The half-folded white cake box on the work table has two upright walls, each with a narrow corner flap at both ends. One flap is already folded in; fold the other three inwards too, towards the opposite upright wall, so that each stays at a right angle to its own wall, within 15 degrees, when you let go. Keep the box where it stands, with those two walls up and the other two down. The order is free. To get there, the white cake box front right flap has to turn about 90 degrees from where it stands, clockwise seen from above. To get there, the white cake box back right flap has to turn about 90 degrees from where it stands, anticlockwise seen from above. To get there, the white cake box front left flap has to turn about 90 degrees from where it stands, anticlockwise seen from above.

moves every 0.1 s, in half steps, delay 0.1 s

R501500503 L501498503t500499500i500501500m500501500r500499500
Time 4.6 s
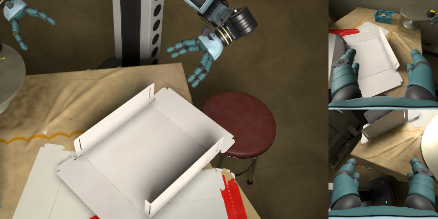C553 R403735508571552452430539440112t519434631i519566631m481566631r481434631e369735606 L526715458423550461454498589112t519566631i519434631m481434631r481566631e558729542

L491500496502494501500t500488500i500512500m500512500r500488500
L475500487508486503500t500488500i500512500m500512500r500488500
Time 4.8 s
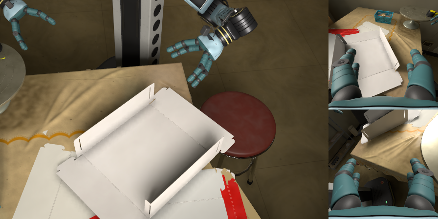C553 R403735508571552452430539440112t519434631i519566631m481566631r481434631e369735606 L526715458423550461454498589112t519565631i519435631m481435631r481565631e558729542

L450506471514476505500t500489500i500511500m500511500r500489500
R499498502 L424514455517468507500t500489500i500511500m500511500r500489500
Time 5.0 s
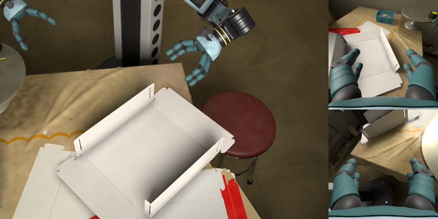C553 R403736508571552452430539440112t519434631i519566631m481566631r481434631e369735606 L524715456424551459450496587095t519555631i519444631m481444631r481556631e558729542

L403520443519464508500t500489500i500511500m500511500r500489500
L390526437519464508500t500489500i500511500m500511500r500489500
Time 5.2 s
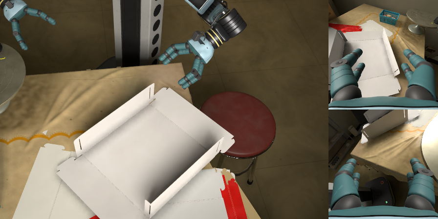C553 R403735508571552452430539440112t519434631i519566631m481566631r481434631e369735606 L518716452427552455443490582083t519549631i519449631m481449631r481550631e558729541

L385528434519464508500t500489500i500511500m500511500r500489500
L384530433517466507500t500489500i500511500m500511500r500489500
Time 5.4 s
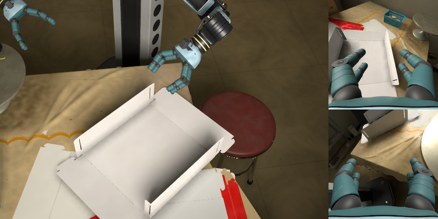C553 R403735508571552452430539440112t519434631i519566631m481566631r481434631e368735606 L509719446431553451435484575070t519542631i519456631m481456631r481544631e558729539

L384530433514468507500t500489500i500511500m500511500r500489500
L384530433514468507500t500488500i500512500m500512500r500488500
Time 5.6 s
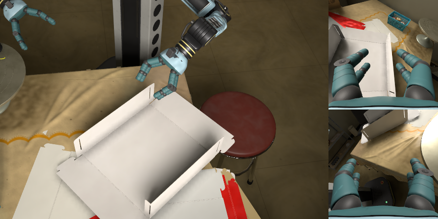C553 R403735508570552452430539440112t519434631i519566631m481566631r481434631e368735606 L500722440435555448429479567056t519535631i519462632m481462632r481538632e559728534

L383532434514470507500t500488500i500512500m500512500r500488500
L383532434514470507500i500512500m500512500r500488500
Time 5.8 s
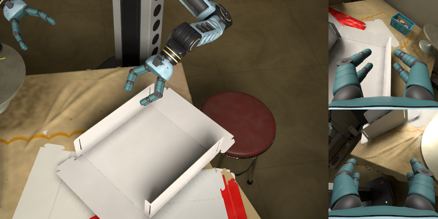C553 R403735508570552452430539440112t519434631i519566631m481566631r481434631e368735606 L490724434438556445424475560043t519528632i519469632m481469632r481531632e559727527

L384532433514470507500t500494499i500506499m500506499r500494499e459486387
L384530433515468506500i500506499m500506499r500494499e439494388
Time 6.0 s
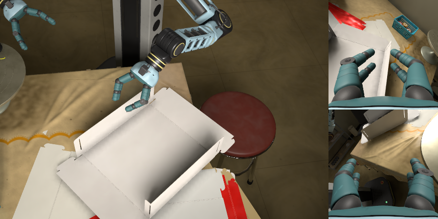C553 R403735508570552452430539440112t519434631i519566631m481566631r481434631e368735606 L480727429442558443420471552030t519522631i519476632m481476632r481524632e558725518

L385530431515466506500t500496499i500505499m500505499r500495499e414508392
L385528431515466506500t500494499i500509498m500509498r500491498e390518403
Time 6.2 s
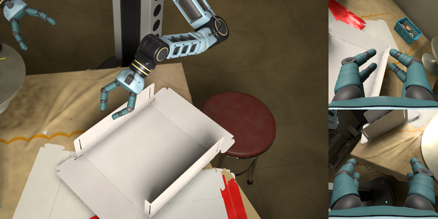C553 R403735508570552452430539440112t519434631i519566631m481566631r481434631e368735606 L471730423446559441416467543026t519520631i519478631m481478631r481522631e554724508

L393524437514468507500t500499500i500502500m500502500r500498500
L407516448513472506500t500496499i500506498m500506498r500494498
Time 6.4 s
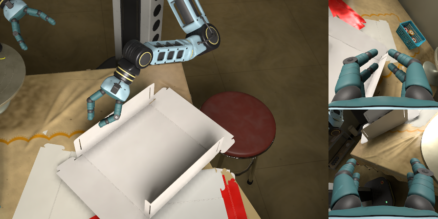C553 R403735508570552452430539440112t519434631i519566631m481566631r481434631e368735606 L462733417451562439413464533018t519517630i519482630m481483630r481517630e546725500

L428510463511478505500t500503501i500498501m500498501r500502501
L453504477508484503500
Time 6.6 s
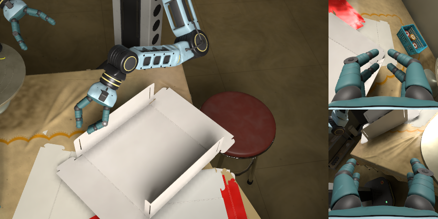C553 R403735508570552452430539440112t519434631i519566631m481566631r481434631e368735606 L455735412455563437411461525016t519516630i519484630m481484630r481516630e536727494

L474502489503490502500t500503501
hold
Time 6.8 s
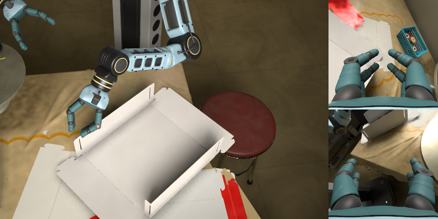C553 R403735508571552452430539440112t519434631i519566631m481566631r481434631e368735606 L451735410457565437411460520020t519519631i519482631m481482631r481518631e530728491

hold
hold
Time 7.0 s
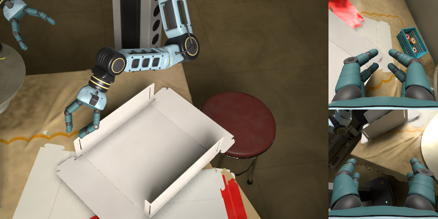C553 R403735508571552452430539440112t519434631i519566631m481566631r481434631e368735606 L450735410457564436411459519021t519519631i519481631m481481631r481519631e528728491

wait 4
L503498502
hold
hold
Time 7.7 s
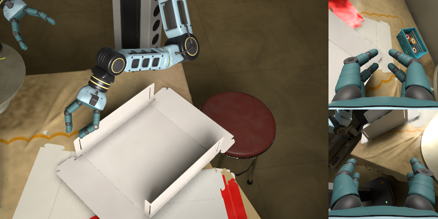C553 R403735508571552452430539440112t519434631i519566631m481566631r481434631e368735606 L450735410457564436411459519021t519519631i519481631m481481631r481519631e528728491

L501498503
hold
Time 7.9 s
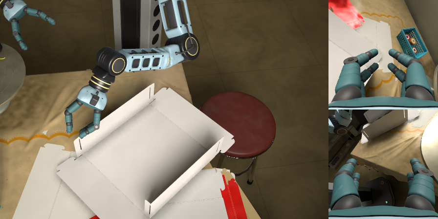C553 R403735508571552452430539440112t519434631i519566631m481566631r481434631e368735606 L450735410457564436411459519021t519519631i519481631m481481631r481519631e528728491

hold
L497510498
L494530491500498500500
L493552488
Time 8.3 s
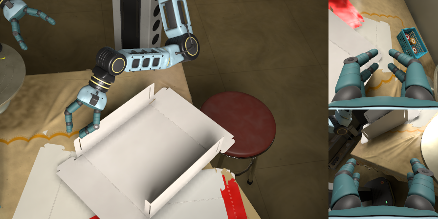C553 R403735508571552452430539440112t519434631i519566631m481566631r481434631e368735606 L450735410457564436411459519021t519519631i519481631m481481631r481519631e528728491

L495564489500496500500t500499500i500501500m500501500r500499500
L499562494t500498499i500503499m500503499r500497499
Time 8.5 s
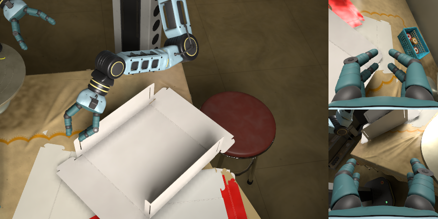C553 R403735508571552452430539440112t519434631i519566631m481566631r481434631e368735606 L449739409458564436410459518021t519519631i519481631m481481631r481519631e527729491

L500552500t500495499i500508498m500508498r500492498
L501534503500500500500t500499500i500502500m500502500r500498500
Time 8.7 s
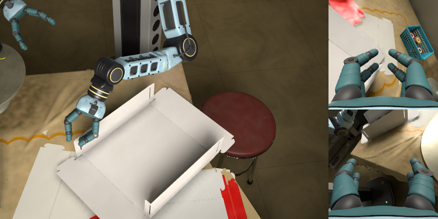C553 R403735508571552452430539440112t519434631i519566631m481566631r481434631e368735606 L449745408459565436410459517020t519518631i519482631m481482631r481518631e527730493

L501518503t500496499i500505498m500505498r500495498
Lt500499500i500500501m500500501r500500501
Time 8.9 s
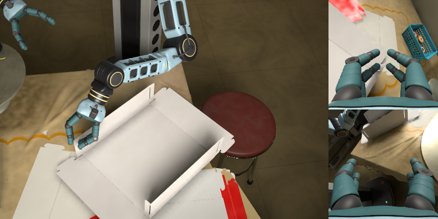C553 R403735508571552452430539440112t519434631i519566631m481566631r481434631e368735606 L449748408459564436410459517013t519516630i519486630m481486630r481514630e527731494

Lt500496499i500505499m500505499r500495499
Lt500498501i500502501m500502501r500498501
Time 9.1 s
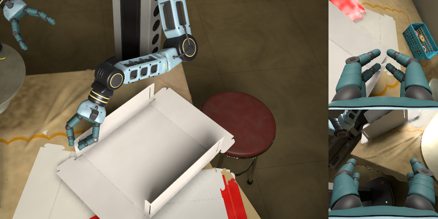C553 R403735508571552452430539440112t519434631i519566631m481566631r481434631e368735606 L449749408459565436410459517011t519514630i519487630m481487630r481513630e527731494

Lt500498501i500502501m500502501r500498501
Lt500498501i500502501m500502501r500498501
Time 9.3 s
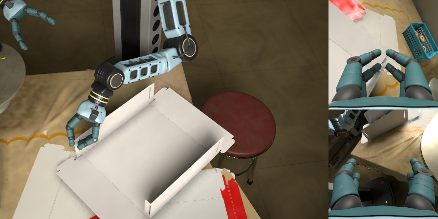C553 R403735508571552452430539440112t519434631i519566631m481566631r481434631e368735606 L449749408459565436410459517007t519512630i519489630m481489630r481511630e527731494

Lt500496501i500503501m500503501r500497501
Lt500495500i500504500m500504500r500496500
Lt500495500i500504500m500499500r500495500
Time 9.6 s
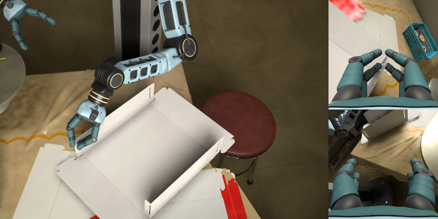C553 R403735508571552452430539440112t519434631i519566631m481566631r481434631e368735606 L449749408459565436410459517004t519511631i519490631m481490631r481510631e527731494

Lt500498499i500501499m500502499r500499499
Lt500497498i500505498m500507497r500494497
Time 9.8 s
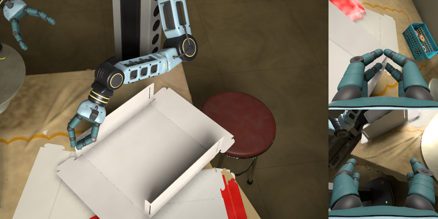C553 R403735508571552452430539440112t519434631i519566631m481566631r481434631e368735606 L449749408459565436410459517000t519507631i519492631m481490631r481509631e527731494

L503500499508496498500t500494497i500509496m500512495r500490495
L505500496521488497500t500493496i500512494m500514494r500488494
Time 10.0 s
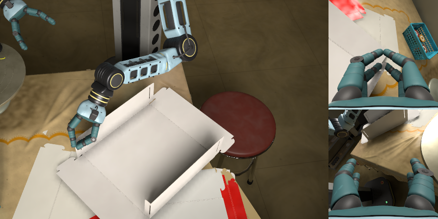C553 R403735508571552452430539440112t519434631i519566631m481566631r481434631e368735606 L449749408459565436410459517000t519507631i519493631m481490631r481508631e527731494

L506500495534482497500t500499500i500503499m500504499r500497499
L507500493541478497500t500499500i500502499
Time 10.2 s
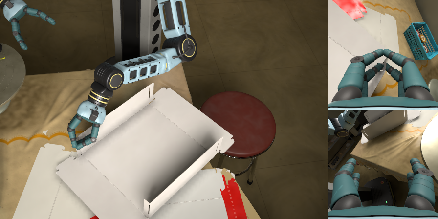C553 R403735508571552452430539440112t519434631i519566631m481566631r481434631e368735606 L450750408460567438410459514000t519506630i519494630m481492630r481507630e526731493

L507500493543478498500t500499500e445482467
L509500494543478501500t500499499i500502499m500504498
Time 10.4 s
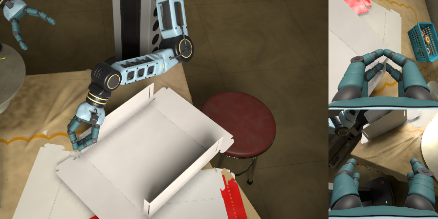C553 R403735508571552452430539440112t519434631i519566631m481566631r481434631e368735606 L450750407464574443409459504000t519507631i519494630m481492631r481507631e522729490

L511500495542478502500
L511500498543476505500t500498499
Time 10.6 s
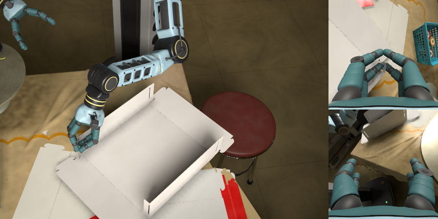C553 R403735508571552452430539440112t519434631i519566631m481566631r481434631e368735606 L451750406468581451409460493000t519507631i519493630m481492631r481507631e518728488

L511502498542476507500i500503499
L511502498541476511500
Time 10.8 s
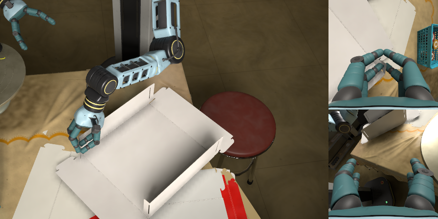C553 R403735508571552452430539440112t519434631i519566631m481566631r481434631e368735606 L452751406470586459410460482000t519507630i519493630m481492631r481507631e515726486

L510502500541478514500
L510504500540478515500
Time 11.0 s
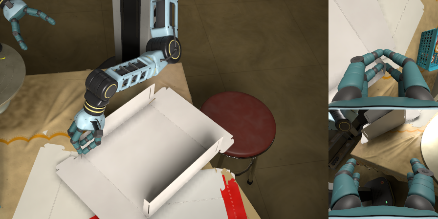C553 R403735508571552452430539440112t519434631i519566631m481566631r481434631e368735606 L453751406470590467413460471000t519507630i519493630m481492630r481507631e512724484

L509504501539478517500
L511504502537476520500
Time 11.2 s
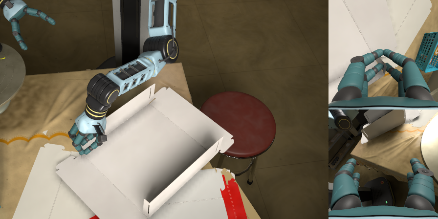C553 R403735508571552452430539440112t519434631i519566631m481566631r481434631e368735606 L453752406468592476417461462000t519507630i519493630m481492630r481507631e510722482

L509504504536476522500
L511506505535476524500
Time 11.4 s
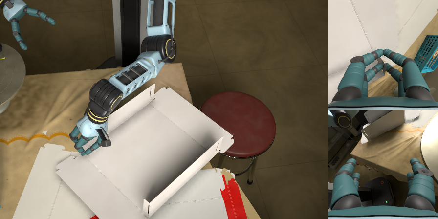C553 R403735508571552452430539440112t519434631i519566631m481566631r481434631e368735606 L454752406464592484421461452000t519507630i519493630m481492630r481508631e508720481

L509506504534478525500
L510506507531478529500
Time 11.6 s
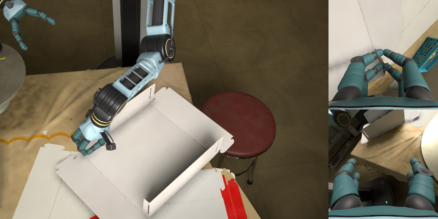C553 R403735508571552452430539440112t519434631i519566631m481566631r481434631e368735606 L455753406459591491428461443000t519507630i519493630m481492630r481508631e508719480

L510506507529476529500e496502502
L509506508527476531500e498510506
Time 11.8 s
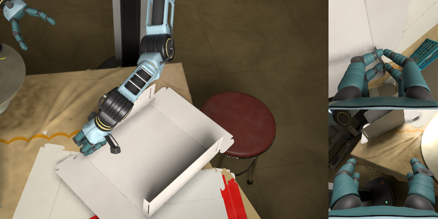C553 R403735508571552452430539440112t519434631i519566631m481566631r481434631e368735606 L455753407452588496435462435000t519507630i519493630m481493630r481508631e507719480

L509508508526476532500e500514510
L508508510524476536500
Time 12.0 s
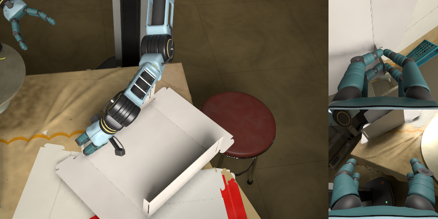C553 R403735508571552452430539440112t519434631i519566631m481566631r481434631e368735606 L456754407445584500443462427000t519507630i519493630m481493630r481508631e507719480

L508508510521476536500
L507508512520478538500
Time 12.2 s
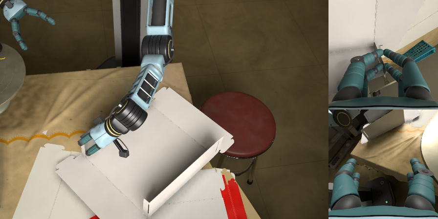C553 R403735508571552452430539440112t519434631i519566631m481566631r481434631e368735606 L456755408437578501451462421000t519507630i519493630m481493630r481508631e508721481

L506506509516482530500t500499500i500501499m500502499r500497499
L503502507t500503500i500497500m500498500r500502499
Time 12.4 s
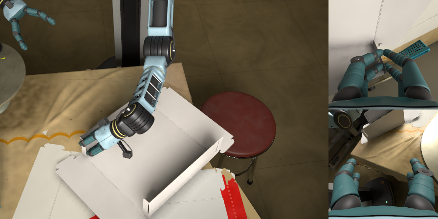C553 R403735508571552452430539440112t519434631i519566631m481566631r481434631e368735606 L457755408429571501461462416000t519507630i519493630m481493630r481508631e509723483

Lt500507501i500493501m500493501r500506500
L501498503501498503500t500508501i500492501m500493501r500507500
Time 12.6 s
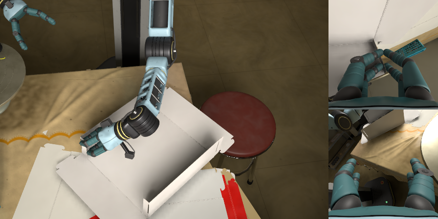C553 R403735508571552452430539440112t519434631i519566631m481566631r481434631e368735606 L457756409424565501467463413000t519507630i519493630m481492630r481508631e509725484

Lm500494501
Li500497500
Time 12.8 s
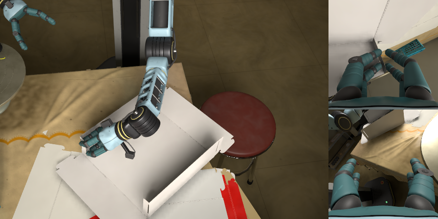C553 R403735508571552452430539440112t519434631i519566631m481566631r481434631e368735606 L457756409424565501468463413008t519513631i519488631m481488631r481512631e510725484

hold
hold
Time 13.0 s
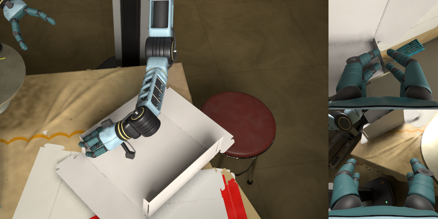C553 R403735508571552452430539440112t519434631i519566631m481566631r481434631e368735606 L457756409423564500468463413014t519515631i519485631m481485631r481515631e510725485

hold
hold
hold
L498498503
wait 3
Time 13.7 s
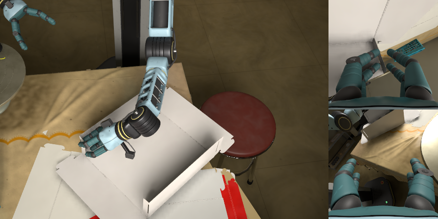C553 R403735508571552452430539440112t519434631i519566631m481566631r481434631e368735606 L457756409423564500468463413014t519515631i519485631m481485631r481515631e510725485

L500484500t500504500i500496500m500496500r500504500
L501468496
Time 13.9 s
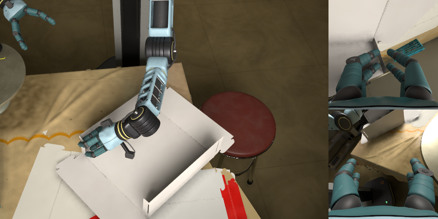C553 R403735508571552452430539440112t519434631i519566631m481566631r481434631e368735606 L457756409423564500468463413014t519515631i519485631m481485631r481515631e510725485

L505446493
L510430500502498501500
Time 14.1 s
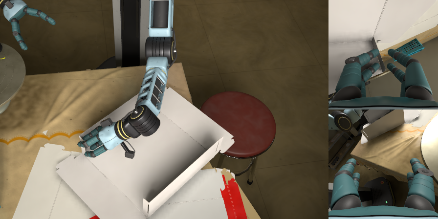C553 R403735508571552452430539440112t519434631i519566631m481566631r481434631e368735606 L457754409423564500468463413019t519518632i519483631m481483631r481518631e510725484

L526416522506488502500e515512510
L543412551514480505500e525538534
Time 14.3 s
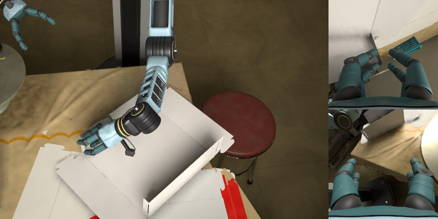C553 R403735508571552452430539440112t519434631i519566631m481566631r481434631e368735606 L457749408423564500469463413022t519519632i519481631m481481631r481519631e510724483

L559418577517472507500
L569430591519472508500e561554563
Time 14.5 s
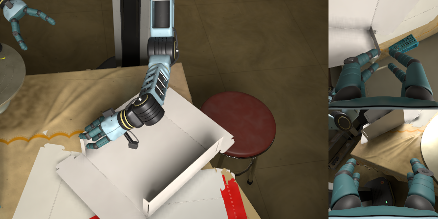C553 R403735508571552452430539440112t519434631i519566631m481566631r481434631e368735606 L460742410423564498473465410022t519519632i519481631m481481631r481519631e512726485

L575446600519472508500e590544571
L579458605520474506500e608532576
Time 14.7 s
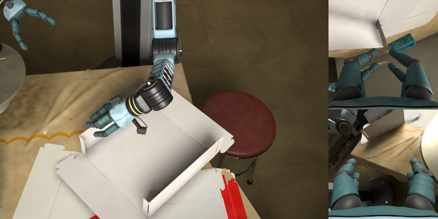C553 R403735508571552452430539440112t519434631i519566631m481566631r481434631e368735606 L465735417422562494482469407022t519519632i519481631m481481631r481519631e516731491

L578470609519476508500e599528585
L580478610519478508500e592522592
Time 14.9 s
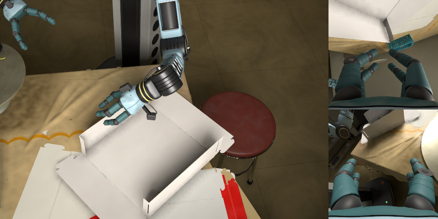C553 R403735508571552452430539440112t519434631i519566631m481566631r481434631e368735606 L472732425422561490491473404022t519519632i519481631m481481631r481519631e524735497

L580486610519478508500e575522602
L580496610519478508500e572516610
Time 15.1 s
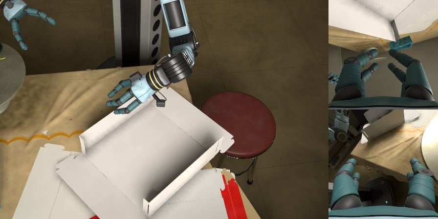C553 R403735508571552452430539440112t519434631i519566631m481566631r481434631e368735606 L478730434421560487499477403022t519519632i519481631m481481631r481519631e532737505

L580506610517478507500e552516618
L580514610517478507500e537516627
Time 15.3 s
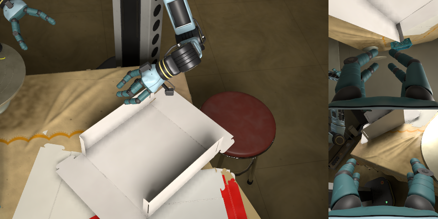C553 R403735508571552452430539440112t519434631i519566631m481566631r481434631e369735606 L484729442421559485506482402022t519519632i519481631m481481631r481519631e538739514

L580524610518478505500e529506638
L576534605520476506500e517500642
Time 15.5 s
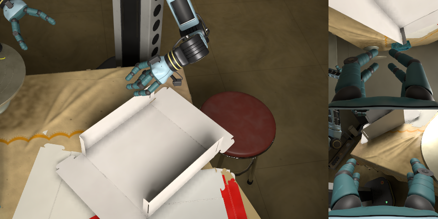C553 R403735508571552452430539440112t519434631i519566631m481566631r481434631e368735606 L491730451421558482513486402022t519519632i519481631m481481631r481519631e541740524

L568540592518478505500
L553540575515480506500
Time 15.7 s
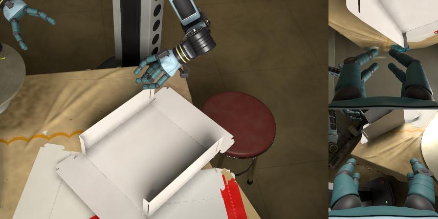C553 R403735508571552452430539440112t519434631i519566631m481566631r481434631e368735606 L497732460421558479520492402022t519519632i519481631m481481631r481519631e543741536

L537532552
L523522533508492503500
